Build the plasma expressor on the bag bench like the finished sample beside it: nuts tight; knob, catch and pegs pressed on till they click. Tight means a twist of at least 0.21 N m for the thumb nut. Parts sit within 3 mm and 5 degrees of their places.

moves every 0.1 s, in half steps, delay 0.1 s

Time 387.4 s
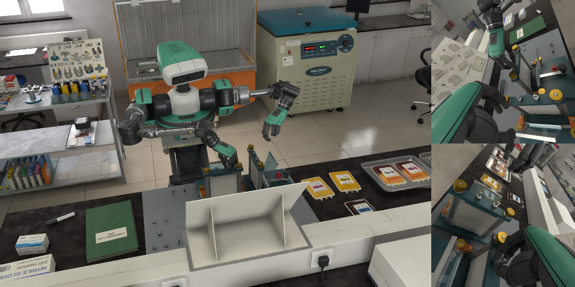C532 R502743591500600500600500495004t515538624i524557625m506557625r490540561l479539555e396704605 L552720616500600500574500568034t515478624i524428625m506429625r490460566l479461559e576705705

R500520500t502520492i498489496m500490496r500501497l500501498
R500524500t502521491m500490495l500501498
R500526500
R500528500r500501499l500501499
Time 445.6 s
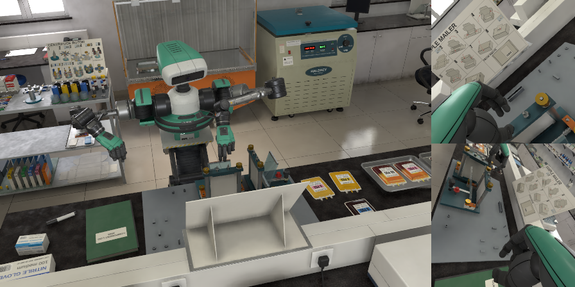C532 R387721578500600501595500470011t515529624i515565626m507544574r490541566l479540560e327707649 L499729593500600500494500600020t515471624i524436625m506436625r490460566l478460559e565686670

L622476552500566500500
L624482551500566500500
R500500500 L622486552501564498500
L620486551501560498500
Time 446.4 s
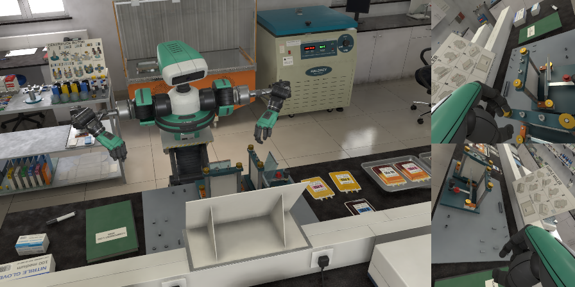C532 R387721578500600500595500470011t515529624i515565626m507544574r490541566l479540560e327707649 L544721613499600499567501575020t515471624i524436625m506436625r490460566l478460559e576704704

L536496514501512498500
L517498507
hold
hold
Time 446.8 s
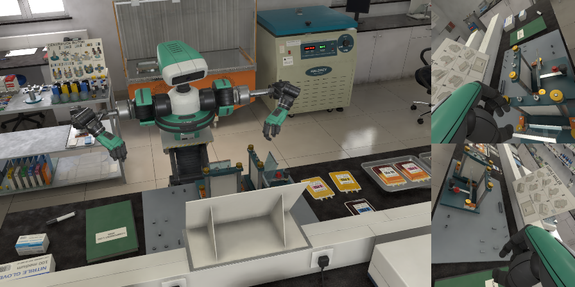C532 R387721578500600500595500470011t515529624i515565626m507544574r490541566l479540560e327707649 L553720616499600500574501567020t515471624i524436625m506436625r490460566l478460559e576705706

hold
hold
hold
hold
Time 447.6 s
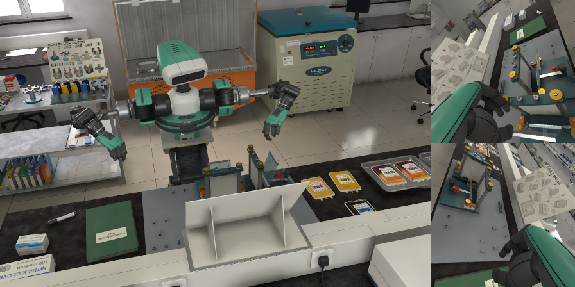C532 R387721578500600500595500470011t515529624i515565626m507544574r490541566l479540560e327707649 L552720616499600500574500568020t515471624i524436625m506436625r490460566l478460559e576705705

done
